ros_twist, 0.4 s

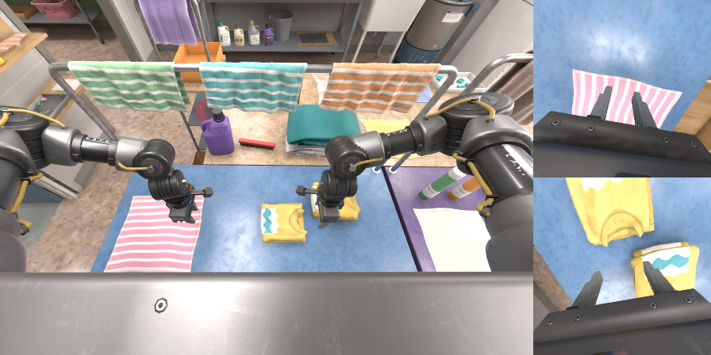R 376 -183 977, 0 -1 -100, 100 -1 0, 72. L 381 257 962, 0 0 -100, -100 2 0, 36. Base. Head 0 58. Camera 119 1 1626, 53 0 -85, 0 -100 0

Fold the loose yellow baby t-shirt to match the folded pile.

right_twist: {linear: {x: 0.011, y: 0.188, z: -0.042}, angular: {x: 0.00, y: 0.00, z: 0.00}}
right_gripper: {position: 0.072}
left_twist: {linear: {x: -0.007, y: 0.105, z: 0.000}, angular: {x: 0.00, y: 0.00, z: 0.00}}
left_gripper: {position: 0.036}
cmd_vel: {linear: {x: 0.000, y: 0.000}, angular: {z: 0.000}}
head: {pan: 0.00, tilt: 0.00}
